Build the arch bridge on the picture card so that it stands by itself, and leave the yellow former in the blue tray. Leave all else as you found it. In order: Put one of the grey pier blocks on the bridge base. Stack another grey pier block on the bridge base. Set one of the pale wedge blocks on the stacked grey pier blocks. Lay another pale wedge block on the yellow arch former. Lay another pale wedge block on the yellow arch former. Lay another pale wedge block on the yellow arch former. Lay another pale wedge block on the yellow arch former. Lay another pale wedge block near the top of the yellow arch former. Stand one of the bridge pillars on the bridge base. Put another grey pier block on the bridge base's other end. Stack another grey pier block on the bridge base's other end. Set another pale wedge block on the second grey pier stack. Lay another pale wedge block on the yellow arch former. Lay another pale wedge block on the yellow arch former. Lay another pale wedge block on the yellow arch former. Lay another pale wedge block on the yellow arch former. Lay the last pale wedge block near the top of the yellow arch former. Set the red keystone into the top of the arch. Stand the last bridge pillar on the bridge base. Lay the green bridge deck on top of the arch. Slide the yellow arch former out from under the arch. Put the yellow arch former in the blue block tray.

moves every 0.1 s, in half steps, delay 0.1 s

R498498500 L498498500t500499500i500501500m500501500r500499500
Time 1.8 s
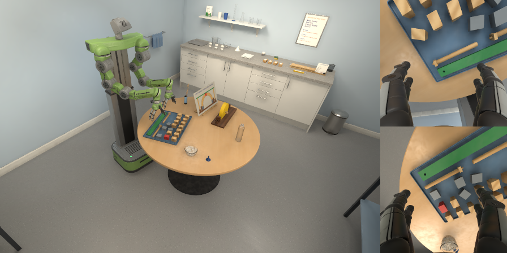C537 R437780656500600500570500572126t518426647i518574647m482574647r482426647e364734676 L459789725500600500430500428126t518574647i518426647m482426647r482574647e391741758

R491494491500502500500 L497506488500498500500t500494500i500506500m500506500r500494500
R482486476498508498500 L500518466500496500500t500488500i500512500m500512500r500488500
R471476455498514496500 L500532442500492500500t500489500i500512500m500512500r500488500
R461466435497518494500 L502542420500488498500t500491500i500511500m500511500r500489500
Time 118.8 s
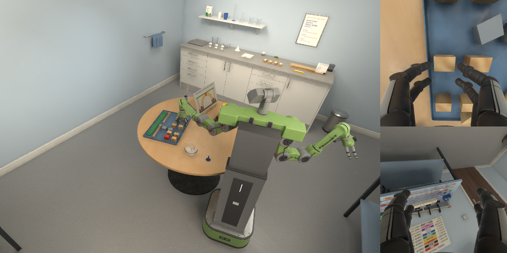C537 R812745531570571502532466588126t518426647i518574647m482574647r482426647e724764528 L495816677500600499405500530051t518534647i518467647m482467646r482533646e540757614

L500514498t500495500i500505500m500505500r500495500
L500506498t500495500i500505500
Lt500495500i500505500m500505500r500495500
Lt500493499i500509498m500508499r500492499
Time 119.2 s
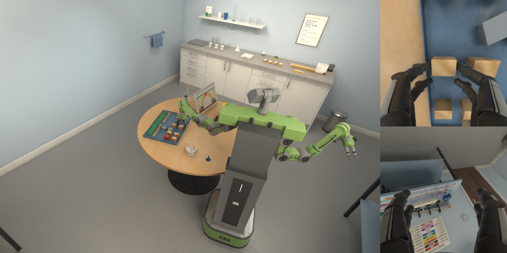C537 R812745531570571502532466588126t518426647i518574647m482574647r482426647e724764528 L495821677500600499405500530043t518530647i518470647m482470646r482530646e540758614

Lt500481494i500527491m500524492r500476492
Lt500472488i500540481m500536483r500464483
L500496498t500478492i500531488m500522491r500478491
L500480498t500487496i500521494m500498502r500502502
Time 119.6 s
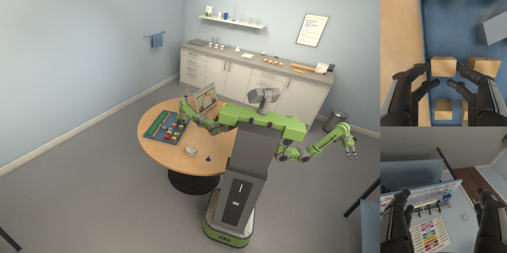C537 R812745531570571502532466588126t518426647i518574647m482574647r482426647e724764528 L495821677500600500405500530039t518527646i518472646m482492640r482508640e540758614

L500460498t500492497i500515496m500489505r500511505
L502438498t500494498i500511497m500486505r500513505
L504422500t500495499i500508498m500487504r500513504
L512410503502500500500t500496500i500505499m500490503r500510503e501468506
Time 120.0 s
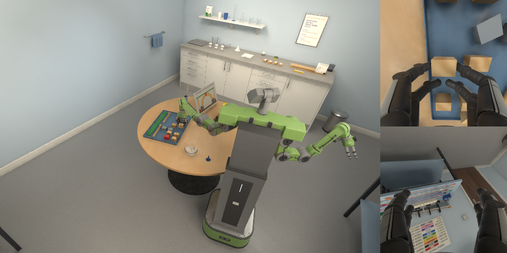C537 R812745531571571502532466588126t518426647i518574647m482574647r482426647e724764528 L495813677500600500405500530040t518528646i518472646m482486643r482514643e540756614

L519402508502500498500t500496499
L525398511502502498500t500492498i500510497m500502499r500499499
L527394511502502498500t500491497i500512497m500505498r500495498
L533396514502502496500t500489497i500516496m500509497r500491497
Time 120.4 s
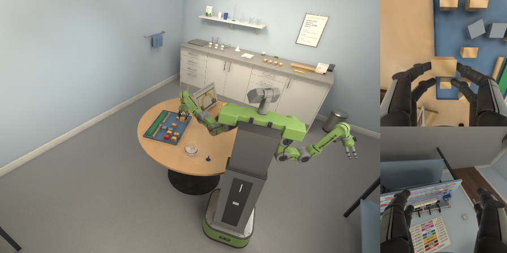C537 R812745531571571502532466588126t518426647i518574647m482574647r482426647e724764528 L499794678500600502405499531041t518528647i518472646m482477645r482523645e541747615

L541398516504502496500t500488497i500517496m500507498r500492498
L552410524506502497500t500489497i500516496r500495499
L567426529506502497500t500491498i500514497m500499501r500501501
L581446537509504495500t500493499i500510498m500495502r500506502
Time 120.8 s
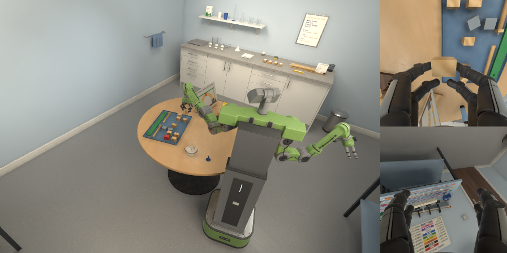C537 R812745531571571502532466588126t518426647i518574647m482574647r482426647e724764528 L507773683501600505405499532040t518528646i518472646m482486643r482514643e545734617

L590466542511506495500t500495499i500507498m500492502r500508502
L594484544511506495500t500496499i500505499m500491502r500508502
L596494544511504495500t500497499i500504499m500492501r500507501
L596498544511504493500t500495499i500507499m500498501r500502501
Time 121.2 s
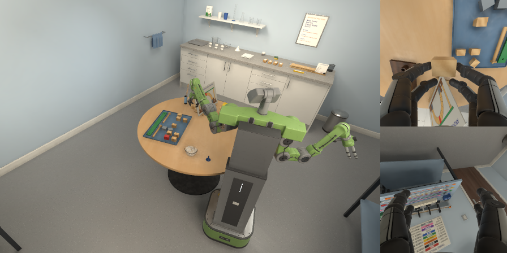C537 R812745531570571502532466588126t518426647i518574647m482574647r482426647e724764528 L526765692504599512406499535041t518528647i518471646m482479645r482521645e553730619

L596500544511506493500t500492498i500512497m500505499r500495499
L594500544513506495500t500486496i500519494m500514496r500487496
Re498500500 L596500544513504495500t500483495i500524492m500517494r500484494e538522518
L596498544513504493500t500486496i500520494m500509497r500491497
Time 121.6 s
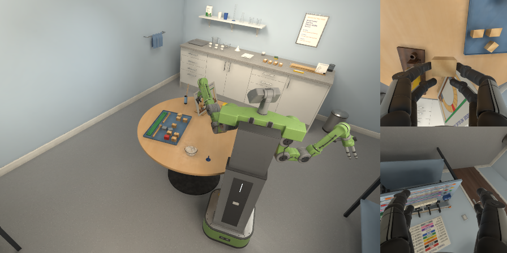C537 R812745531570571502532466588126t518426647i518574647m482574647r482426647e724764528 L546765702508598520408500539040t518528646i518472646m482481644r482519644e562733621

L594498544511506493500t500490497i500515496m500498501r500502501
L594498544511506493500t500493498i500511498m500490504r500509504
L594498544513504495500t500495499i500508499m500488504r500512504
L594500544513504495500t500496499i500505499m500490503r500510503
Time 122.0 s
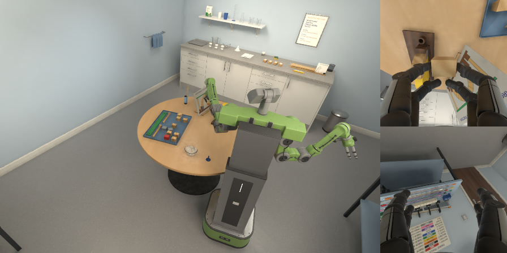C537 R812745531570571502532466588126t518426647i518574647m482574647r482426647e724764528 L567765713513596527409500542040t518528646i518472646m482486643r482514643e570735626

L594500544513504493500t500497499i500504499m500492501r500508501
L594504544513506493500t500496499i500506498m500497500r500504500
L592508544513506493500t500493498i500511497m500503499r500497499
L586518541513504495500t500488497i500518495m500511497r500489497
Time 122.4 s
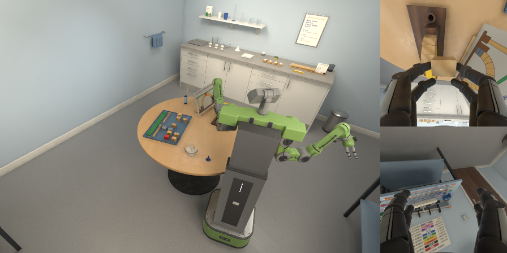C537 R812745531570571502532466588126t518426647i518574647m482574647r482426647e724764527 L587766723517592534411500545041t518529646i518471646m482476645r482524645e579736630

L577528536511502495500t500481494i500526491m500520493r500480493
L558530526508502497500i500526491
L538524518506502497500t500482495i500524493m500509497r500491497
L517512508t500487497i500518496m500496503r500504503
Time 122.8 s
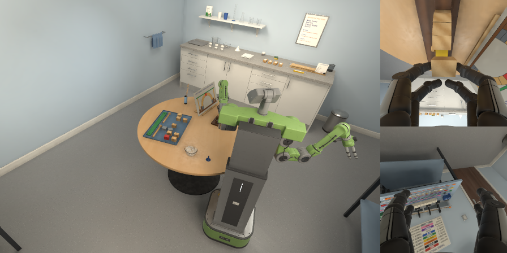C537 R812745531570571502532466588126t518426647i518574647m482574647r482426647e724764527 L604771731521590539412500547039t518527646i518472646m482492640r482508640e586737633

Lt500490498i500514497m500490504r500509504
L496498498t500493499i500511498m500489505r500511505
Lt500494499i500509498m500490503r500510503
L498498500t500495499i500507499m500492502r500508502
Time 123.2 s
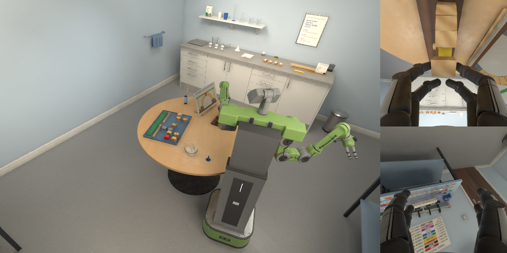C537 R812745531570571502532466588126t518426647i518574647m482574647r482426647e724764527 L607773733522589540412500548040t518528647i518472647m482486643r482514643e587738633

Lt500495499i500506499m500494501r500506501
L498506500502500500500t500496499i500505499m500495501r500506501
L496518500i500505499m500496501
L496526500502502498500m500497501
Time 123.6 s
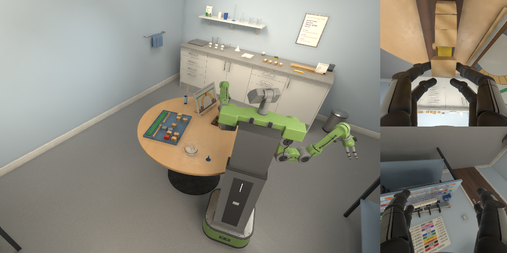C537 R812745531570571502532466588126t518426647i518574647m482574647r482426647e724764527 L607773733522589541412500548041t518528647i518471647m482477645r482522646e587739633

L496528500t500495499i500508499m500501500r500499500
L496526500502500498500t500493498i500511498m500505499r500495499
L496520500t500492498i500512497m500506498r500494498
L498514498i500511498m500504499r500496499
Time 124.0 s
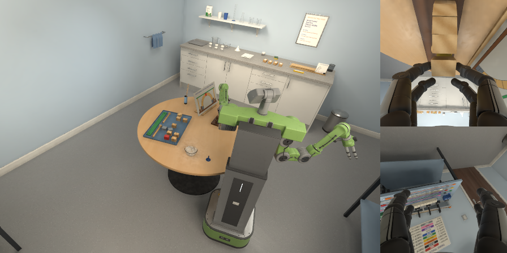C537 R812745531570571502532466588126t518426647i518574647m482574647r482426647e724764527 L606779733523588542412500548041t518528647i518471647m482477646r482523646e587743632

L496512496t500494499i500509498m500499500r500501500
L496508496t500495499i500507499m500497501r500503501
Lt500496499i500506499m500496501r500504501
Li500505499m500496501r500504501
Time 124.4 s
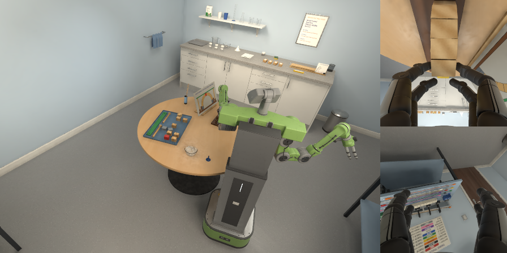C537 R812745531570571502532466588126t518426647i518574647m482574647r482426647e724764527 L606782733523588542412500548041t518528647i518471647m482479645r482521645e586745632

Lt500497499
Lt500496499
Lt500498500i500503500m500501500r500499500
Lt500500501i500500501
Lt500501500i500499500m500500499r500500499
Lt500502500i500499500m500498500r500502500
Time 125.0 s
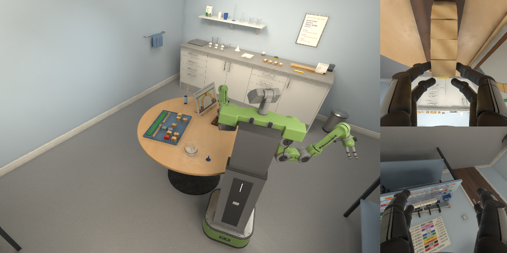C537 R812745531570571502532466588126t518426647i518574647m482574647r482426647e724764527 L606782733523588542412500548042t518529647i518470647m482476646r482524646e586745632

Lt500502499i500498499m500497500r500503500
Lt500503499i500497499m500496500r500504500
Lt500504500i500495500m500492501r500508501
Li500497500m500492501r500508501
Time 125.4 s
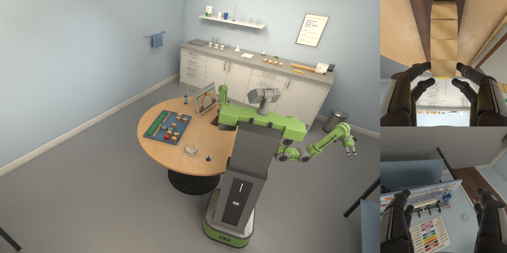C537 R812745531570571502532466588126t518426647i518574647m482574647r482426647e724764527 L606782733523588542412500548047t518531647i518468647m482474646r482526646e586745632

Lt500502500
hold
hold
Lm500499500r500501500
hold
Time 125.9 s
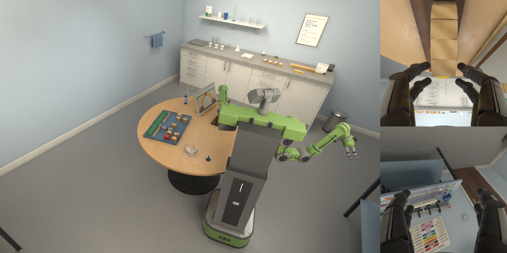C537 R812745531570571502532466588126t518426647i518574647m482574647r482426647e724764527 L606782733523588542412500548053t518534647i518466647m482466647r482534646e586745632

hold
hold
hold
L496498498
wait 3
L497482492
L492462485t500499500i500502500m500501500r500499500
L480448476i500501500
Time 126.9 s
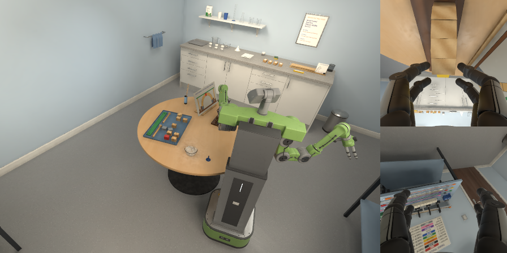C537 R812745531570571502532466588126t518426647i518574647m482574647r482426647e724764527 L606780732523588542412500548053t518534647i518466647m482466647r482534646e586745631

L467448466
L445474454498498502500
L420506443496496502500
L408526438494496501500
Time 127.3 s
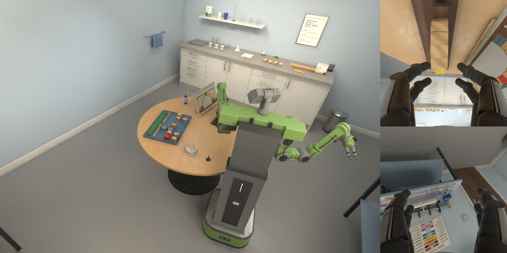C537 R812745531570571502532466588126t518426647i518574647m482574647r482426647e724764527 L597772724522588542412499547051t518534647i518466647m482467647r482533646e583745627

L406530438492496501500
L408530436492496501500
L408530436494496501500
L408530436494496503500
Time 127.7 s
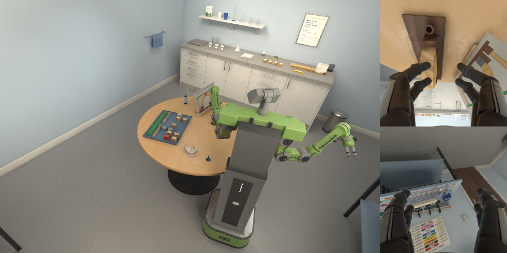C537 R812745531570571502532466588126t518426647i518574647m482574647r482426647e724764527 L578778711520590540410500544051t518534647i518466647m482467647r482533646e575753618

L408530436494496503500
Re498500502 L406528436494496501500e466528464
L406528436492496501500
L406530438492496503500
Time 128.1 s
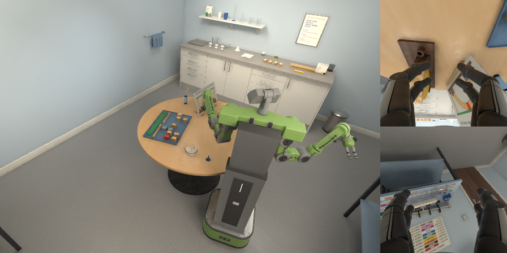C537 R812745531570571502532466588126t518426647i518574647m482574647r482426647e724763527 L559784698517591538409500541051t518534647i518466647m482467647r482533646e568760609

L408530438494496503500
L408530436494496501500
L408528436494496501500
L410528436494496501500
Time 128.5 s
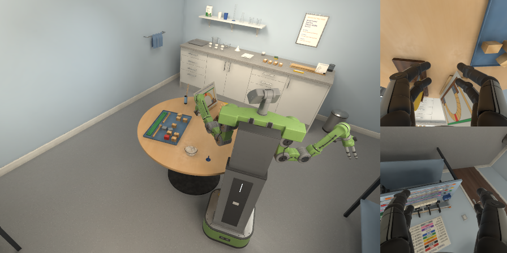C537 R812745531570571502532466588126t518426647i518574647m482574647r482426647e724763528 L540790684515593534408501539051t518534647i518466647m482467647r482533646e561764601

L410528436494496503500
L410528436496496504500
L410528438496496504500
L410528436494496501500
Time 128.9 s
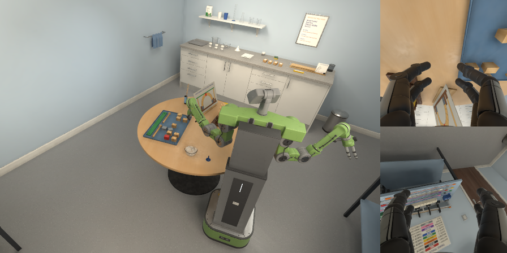C537 R812745531570571502532466588126t518426647i518574647m482574647r482426647e724763528 L520796671512594532407500536051t518534647i518466647m482467647r482533646e555766594

L410528436494494501500
L410526438496494504500
L410528438496496504500
L414526439496496504500
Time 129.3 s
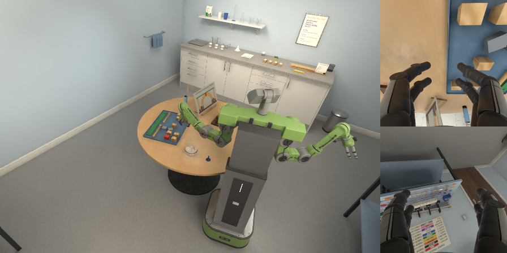C537 R812745531570571502532466588126t518426647i518574647m482574647r482426647e724763528 L501802658510595528406500533051t518534647i518466647m482467647r482533646e548768590

L420524443496496504500
L436518455496496504500
L453512467
L476506481498498502500
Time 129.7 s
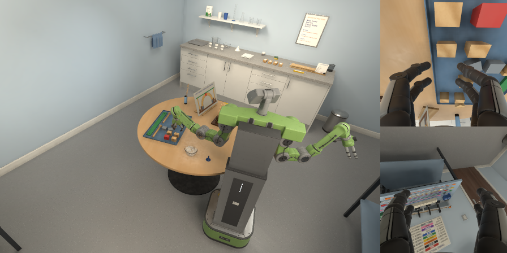C537 R812745531570571502532466588126t518426647i518574647m482574647r482426647e724763528 L486807647509596526405500531051t518534647i518466647m482467647r482533646e541768587

hold
hold
hold
hold
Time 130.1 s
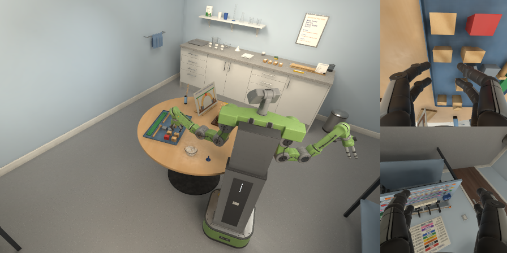C537 R812745531570571502532466588126t518426647i518574647m482574647r482426647e724763528 L484808645508597525405500530051t518534647i518466647m482467647r482533646e539768587

hold
hold
L500498500
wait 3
L502514496
L505530494
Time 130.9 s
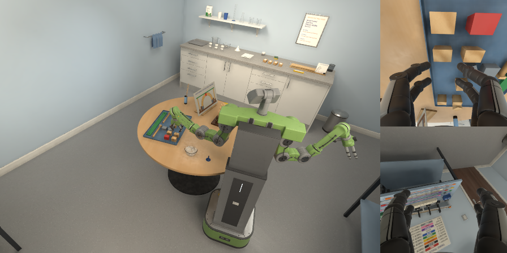C537 R812745531570571502532466588126t518426647i518574647m482574647r482426647e724763528 L484808646508597525405500530051t518534647i518466647m482467647r482533646e540768587

L505536494
L502534496500500502500
L500530496
L500526496t500497500i500503500m500503500r500497500
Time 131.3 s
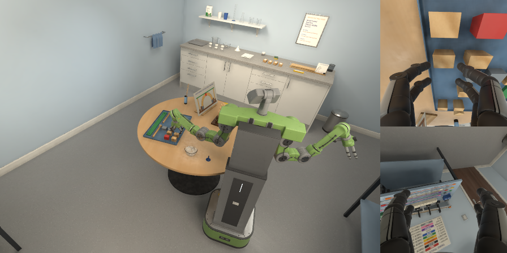C537 R812745531570571502532466588126t518426647i518574647m482574647r482426647e724763528 L485815645508597525405500530051t518534647i518466647m482467647r482533646e541772586

L500516498t500495500i500506500m500505500r500495500
L500508498t500495500m500505500
Lt500495500i500505500m500505500r500495500
Lt500491498i500513496m500513497r500488497
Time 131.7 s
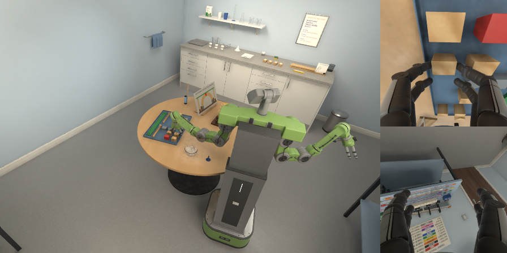C537 R812745531570571502532466588126t518426647i518574647m482574647r482426647e724763528 L485819645507597525405499530043t518530647i518470647m482470647r482530647e542774585

Lt500479493i500530488m500529489r500472489
Lt500472489i500540481m500536483r500464483
L500496500t500478492i500531488m500519492r500481492
L500480500t500486496i500521494m500496503r500504503
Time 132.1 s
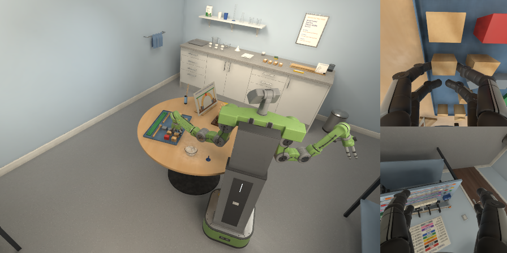C537 R812745531570571502532466588126t518426647i518574647m482574647r482426647e724763528 L485819645507597525405499530038t518528646i518473646m482495639r482506638e542774585

L500460498t500491497i500514496m500490505r500510505
L500438498t500494498i500510498m500487505r500512505
L500422498t500495499i500507499m500487504r500512504
L500406498t500496499i500505499m500490502r500510502
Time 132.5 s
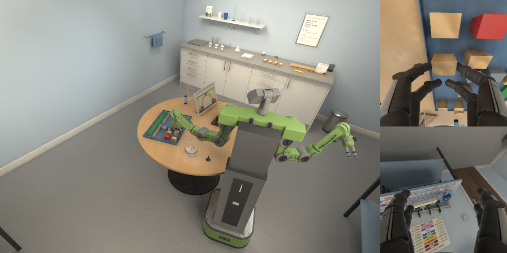C537 R812745531571571502532466588126t518426647i518574647m482574647r482426647e724763528 L485812645507597525405499530040t518529646i518472646m482487643r482514643e541771586

L500398498t500497499i500505499e485444510
L498392498t500494499i500509498m500500499r500501500
L498390500t500489497i500515496m500508498r500492498
L504390504500500498500t500483495i500523492m500516494r500483494
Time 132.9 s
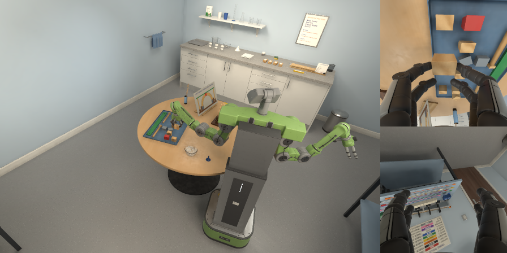C537 R812745531571571502532466588126t518426647i518574647m482574647r482426647e724763528 L485791645507597525405499530041t518529646i518472647m482478645r482523645e539759587

L513394513t500481494i500526491m500517494r500482494
L529406531502502498500t500482495i500525492m500511497r500489497
L543422551t500486497i500519495m500499502r500501502
L555450570502504498500t500490498i500515497m500492504r500508504
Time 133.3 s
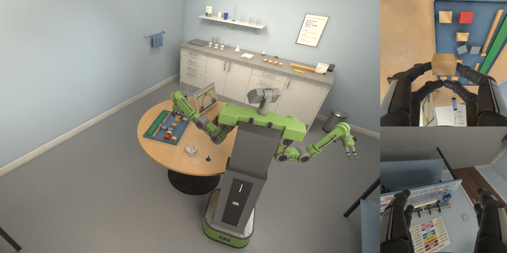C537 R812745531571571502532466588126t518426647i518574647m482574647r482426647e724763528 L488769648507596526405499530039t518528646i518473646m482493640r482507640e538742590

Re502500500 L562474579504504498500t500492499i500512498m500490504r500511504e525468533
L566490583506504497500t500494499i500509498m500490503r500511503
L566496583506504499500t500495499i500508499m500492502r500509502
L566500583506504499500t500495499i500506499m500493502r500506502
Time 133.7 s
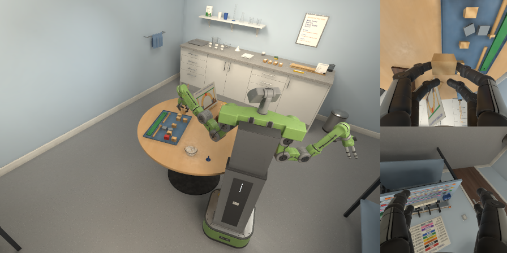C537 R812745531571571502532466588126t518426647i518574647m482574647r482426647e724763528 L501762665510596528406500533040t518528647i518472647m482484644r482516644e543735597

L566498583506504499500t500496499i500505499m500495501r500505501
L568498584506504499500m500496501
L568498584506504499500t500497499i500505499r500503500
L568500582506504497500i500504499m500498500
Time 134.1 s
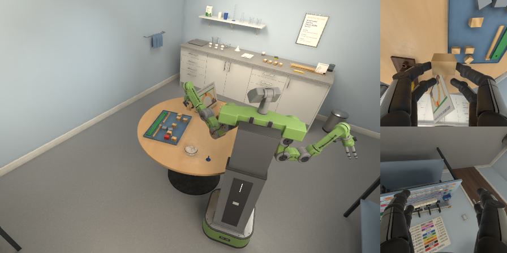C537 R812745531570571502532466588126t518426647i518574647m482574647r482426647e724763528 L515762683511595530407500536041t518528647i518471647m482478646r482523646e547735607

L572500578508504497500i500505499
L577498574508504499500t500494499i500509498m500503499r500496499
L581498569506504499500t500490498i500514497m500509498r500491498
L588498562506502499500t500489497i500517495m500511497r500489497
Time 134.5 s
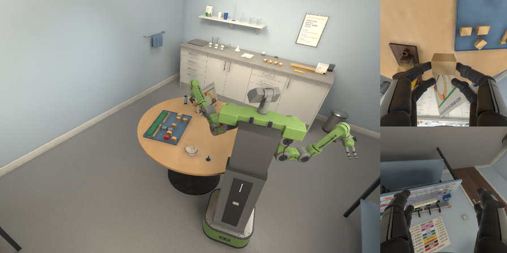C537 R812745531570571502532466588126t518426647i518574647m482574647r482426647e724763528 L530762701514593533408500539041t518528647i518471647m482476646r482524646e552734616

L593498554506502499500t500490497i500514496m500506498r500494498
L596498546506504499500t500493498i500511497m500499500r500501500
L598498543506504499500t500494499i500509498m500495502r500505502
L598500541506504497500t500495499i500507499m500493502r500507502
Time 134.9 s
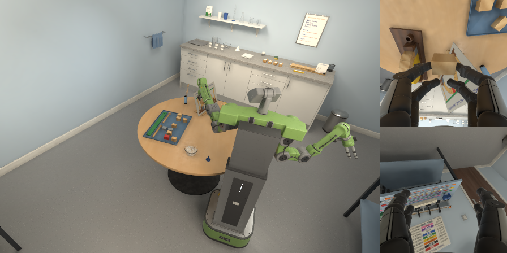C537 R812745531570571502532466588126t518426647i518574647m482574647r482426647e724763527 L550762714516592536409500541040t518528647i518472647m482485643r482516643e561733623

L598498539506504497500t500496499i500506499m500494502r500506502
L598498539t500496499i500505499
L600498539504502498500t500497499i500505499m500497501r500503501
L600498539506504497500m500498500r500502500
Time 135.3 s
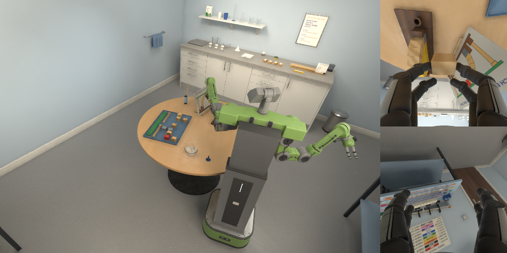C537 R812745531570571502532466588126t518426647i518574647m482574647r482426647e724763527 L571762723518591538410500543041t518528647i518471647m482478646r482523646e570732628

L600500539506504497500
L598500539506504499500t500494499i500508498m500502499r500498499
L597502538506504499500t500491498i500513497m500507498r500493498
L593508538t500488497i500516496m500511497r500489497
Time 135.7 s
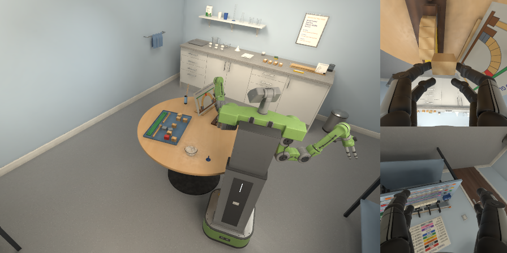C537 R812745531570571502532466588126t518426647i518574647m482574647r482426647e724763527 L593762732521589540411500546041t518529647i518471647m482476646r482524646e580729633

L583518533504502496500t500489497m500508498r500492498
L552530520t500492498i500512497m500501500r500499500
L517538508t500494499i500510498m500496502r500504502
L500524500t500495499i500508498m500493502r500507502
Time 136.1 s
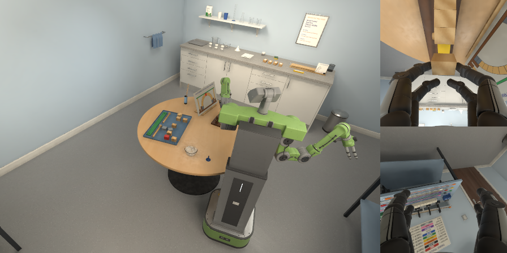C537 R812745531570571502532466588126t518426647i518574647m482574647r482426647e724763527 L610766739523588542412500548040t518528647i518472647m482485643r482515643e589725637

L496508498502500500500t500496499i500506499m500494502r500506502
Li500505499m500495501r500505501
Lt500496499m500496501r500504501
Lt500497499i500504499
